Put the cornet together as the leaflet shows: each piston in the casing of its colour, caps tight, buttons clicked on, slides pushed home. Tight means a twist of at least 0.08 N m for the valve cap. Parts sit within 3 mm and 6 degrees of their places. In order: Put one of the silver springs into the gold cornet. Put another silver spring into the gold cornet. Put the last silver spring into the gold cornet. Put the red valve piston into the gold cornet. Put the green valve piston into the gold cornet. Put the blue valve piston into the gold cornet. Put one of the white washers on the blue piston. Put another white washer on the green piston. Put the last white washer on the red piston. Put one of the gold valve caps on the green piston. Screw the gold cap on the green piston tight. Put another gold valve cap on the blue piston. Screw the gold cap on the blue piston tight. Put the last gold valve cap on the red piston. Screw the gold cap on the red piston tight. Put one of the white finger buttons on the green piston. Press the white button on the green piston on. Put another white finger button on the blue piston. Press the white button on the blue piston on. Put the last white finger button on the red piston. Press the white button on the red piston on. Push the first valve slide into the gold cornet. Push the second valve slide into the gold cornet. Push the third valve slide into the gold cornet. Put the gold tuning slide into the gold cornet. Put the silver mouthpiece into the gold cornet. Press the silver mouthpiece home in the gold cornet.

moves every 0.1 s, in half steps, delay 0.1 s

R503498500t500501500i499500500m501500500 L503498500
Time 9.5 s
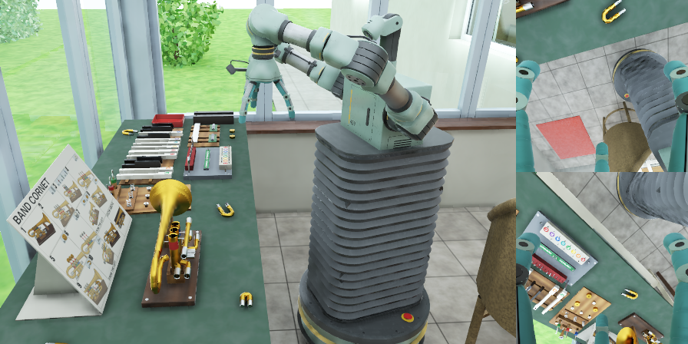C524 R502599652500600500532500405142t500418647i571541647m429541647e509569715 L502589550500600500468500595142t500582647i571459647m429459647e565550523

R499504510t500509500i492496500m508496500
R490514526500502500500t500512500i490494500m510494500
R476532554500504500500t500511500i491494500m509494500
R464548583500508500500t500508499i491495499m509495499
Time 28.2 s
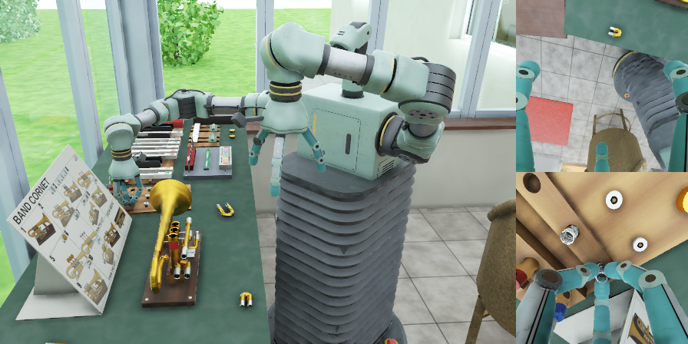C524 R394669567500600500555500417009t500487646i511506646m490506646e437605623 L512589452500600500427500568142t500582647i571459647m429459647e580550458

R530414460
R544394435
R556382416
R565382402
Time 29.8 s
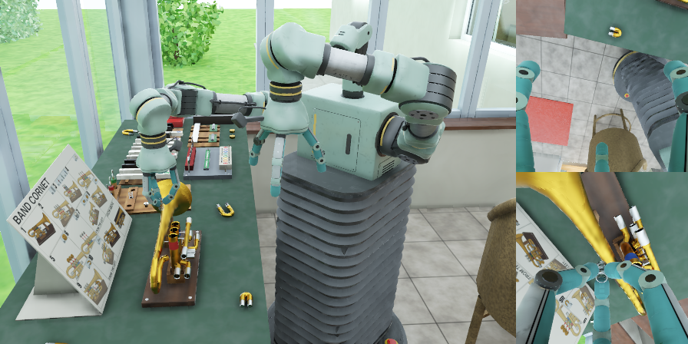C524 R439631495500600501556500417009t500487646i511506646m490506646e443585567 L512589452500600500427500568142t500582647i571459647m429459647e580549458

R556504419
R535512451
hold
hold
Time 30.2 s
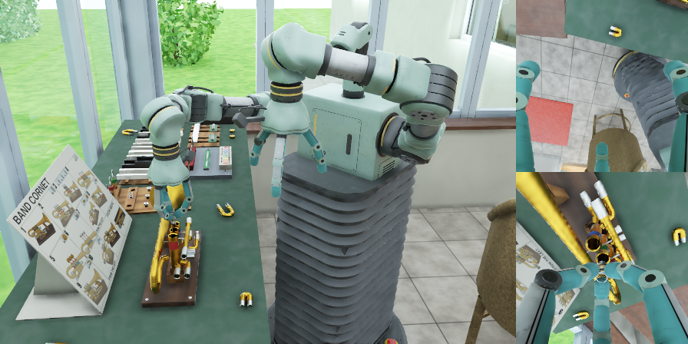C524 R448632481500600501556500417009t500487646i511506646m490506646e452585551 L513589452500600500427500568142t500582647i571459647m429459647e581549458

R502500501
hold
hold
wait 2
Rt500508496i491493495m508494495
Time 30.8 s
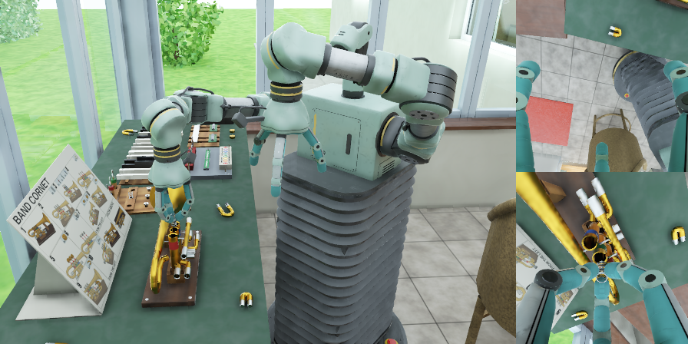C524 R449632480500600500556500417009t500487646i511506646m490506646e452585550 L513589452500600500427500568142t500582647i571459647m429459647e581549458

R500498506
hold
hold
hold
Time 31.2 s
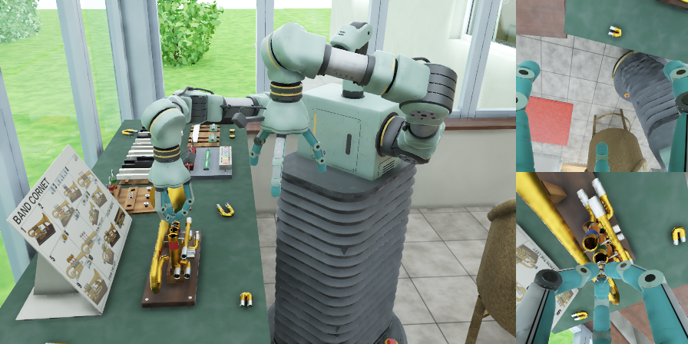C524 R449632481500600500556500417009t500487646i511505646m490506646e452585550 L513589452500600500427500568142t500582647i571459647m429459647e581549458

R500510506
R500522506
R500536506
R502538504t500506497i493495496m506496496
R502528504t500502499i498498499m502499499
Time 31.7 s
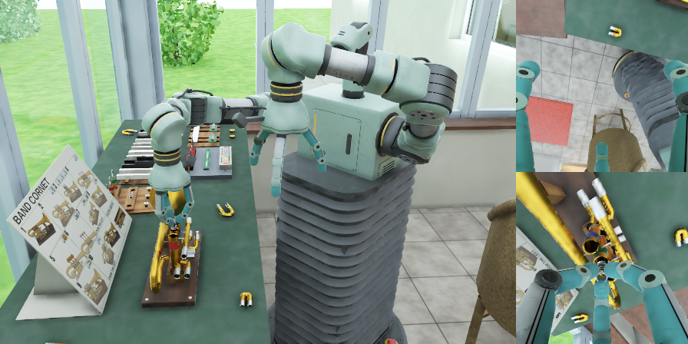C524 R448635481500600500556500417009t500487646i511505646m490506646e451588551 L513589452500600500427500568142t500582647i571459647m429459647e581549458

Rt500499500i501500500m499500500
Rt500498500i502501500m498501500
Rt500497500i503502500m497502500
Rt500496500i504502500m496502500
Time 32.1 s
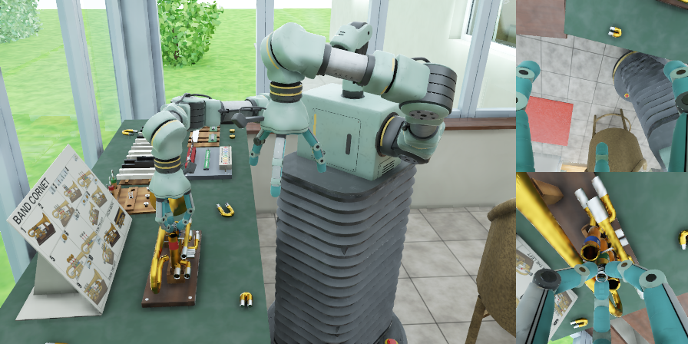C524 R448639481500600500556500417012t500485646i512506647m488506646e451590551 L513589452500600500427500568142t500582647i571459647m429459647e581549458

Rt500496500i504503500m496503500
hold
Rm498502500
Ri501501500
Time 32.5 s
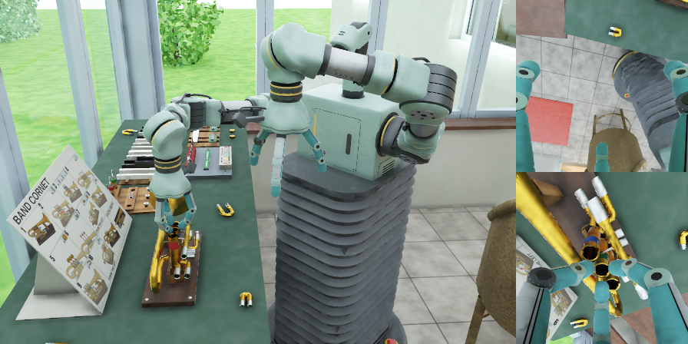C524 R448639481500600500556500417021t500481646i516509647m484509646e451590551 L513589452500600500427500568142t500582647i571459647m429459647e581549458

hold
hold
R498482509
R491468519
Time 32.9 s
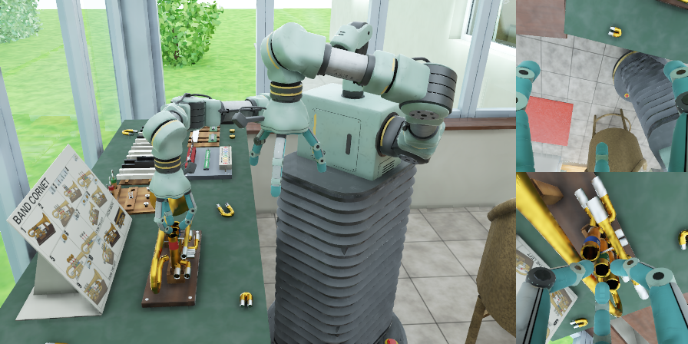C524 R448639481500600500556500417023t500481646i517510647m483510646e451590551 L513589452500600500427500568142t500582647i571459647m429459647e581549458

R475458550
R455460581
R438464613
R427466631
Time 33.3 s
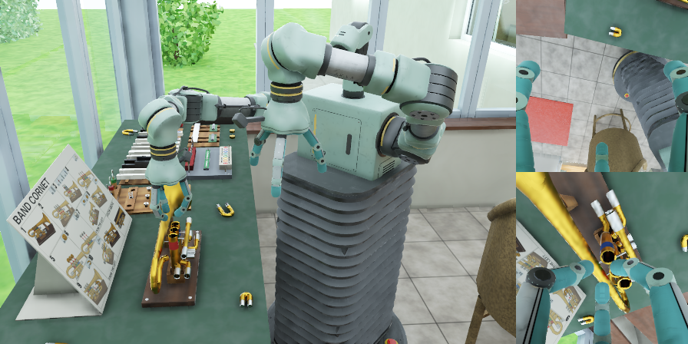C524 R444633489500600500556500417023t500481646i517510647m483510646e448587557 L513589452500600500427500568142t500582647i571459647m429459647e581549458

R424466638
R424470641
R424478641500500500500
R424490641
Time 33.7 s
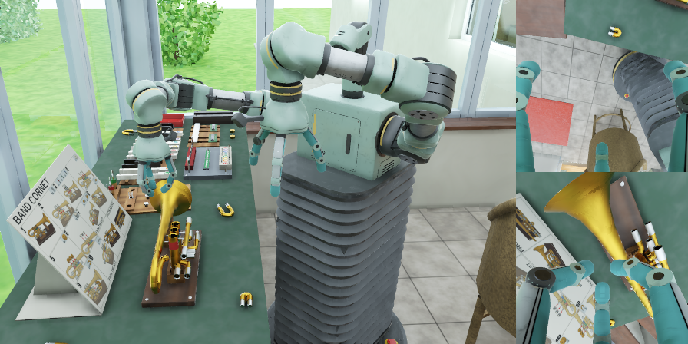C524 R431628512500600500556500417023t500481646i517510647m483510646e439584578 L512589452500600500427500568142t500582647i571459647m429459647e581549458

R424508641
R422522640
R425540637
R426552632
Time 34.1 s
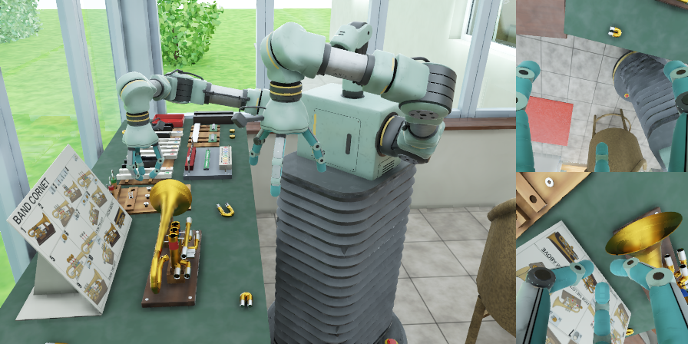C524 R418630535500600499556499417023t500481646i517510647m483510646e436585600 L512589452500600500427500568142t500582647i571459647m429459647e581550458

R431566626
R433576622
R434582620
R435582619
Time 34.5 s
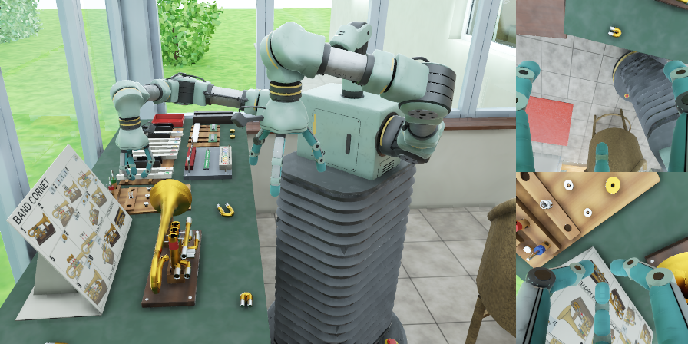C524 R406642556500600500556499417023t500481646i517510647m483510646e436591618 L512589452500600500427500568142t500582647i571459647m429459647e580550458

R439580614
R444574606
R455562588
R466546566
